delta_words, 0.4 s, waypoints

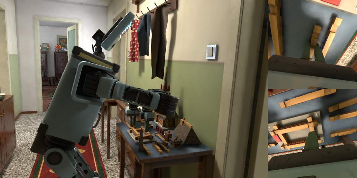R 92 442 1183, -1 100 0, 29 1 -96, 0. L 7 502 1448, 0 100 0, -95 0 -30, 14. Base. Camera 517, 0 16 99, 100 -3 0

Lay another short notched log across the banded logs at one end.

R right 4 up 16 near 54 tipaway 2 ccw 20 tipright 3 open 26 L right 5 up 49 near 19 ccw 20 close 14
